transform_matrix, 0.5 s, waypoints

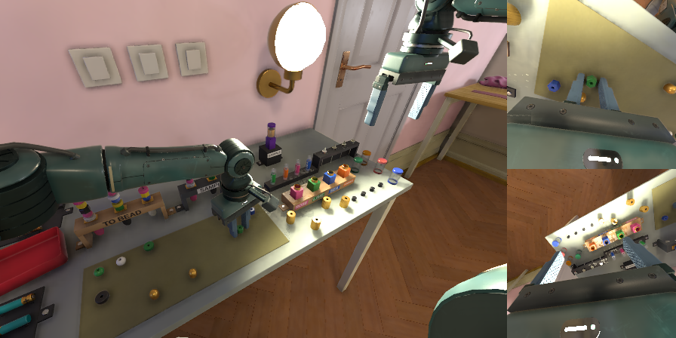R 439 -445 1031, 0 0 -100, 0 100 0, 110. L 448 -93 777, 0 -1 -100, -44 90 -1, 28. Base. Camera 113 -26 1209, 77 -24 -59, -30 -96 0
right matrix: -1.000 0.000 0.000 0.439 0.000 1.000 0.000 -0.445 0.000 0.000 -1.000 1.031; gripper: 0.110
left matrix: -0.898 -0.440 0.005 0.448 -0.440 0.898 -0.006 -0.093 -0.002 -0.007 -1.000 0.777; gripper: 0.028
base: 0.000 0.000 0.000

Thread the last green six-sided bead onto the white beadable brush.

right matrix: -1.000 0.000 0.001 0.438 0.000 1.000 0.000 -0.444 -0.001 0.000 -1.000 1.032
left matrix: -0.892 -0.453 0.004 0.449 -0.453 0.892 -0.006 -0.093 -0.001 -0.007 -1.000 0.778; gripper: 0.000
base: 0.000 -0.001 0.000
